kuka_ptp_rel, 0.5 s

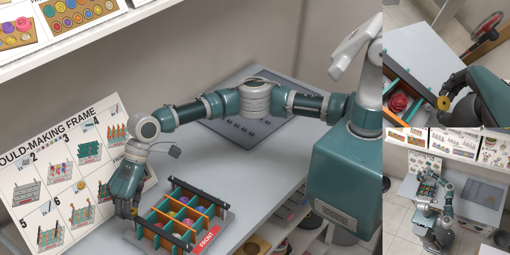R joints 84 -13 -86 57 104 -61 -39, 477 322 93, 0 -1 -100, -24 97 -1, 18, tips 13 31 123, 24 65 124, 6 63 124, -10 40 61, -21 40 55. Torso joints 669. Base. Camera -220 868 1034, 53 -59 -61, -75 -66 -1

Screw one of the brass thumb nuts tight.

PTP_REL {A1 11.14, A2 1.89, A3 -14.19, A4 17.10, A5 -24.98, A6 11.03, A7 70.07}
GRIP(3.5)
SET_ring({ring_x -0.9, ring_y 0.9, ring_z -3.7})
SET_little({little_x -0.4, little_y 0.6, little_z -2.5})
